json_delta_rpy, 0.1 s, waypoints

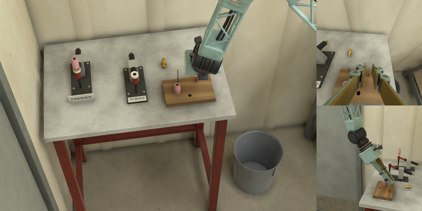R 690 533 110, 61 -2 -79, -7 -100 -3, 21. Camera -610 799 1593, 61 -5 -79, -13 -99 -3

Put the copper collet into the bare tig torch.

{"arm": {"position": {"x": 0.1, "y": -0.8, "z": -11.0}, "rotation": {"roll": -1.1, "pitch": 2.3, "yaw": 1.0}}}
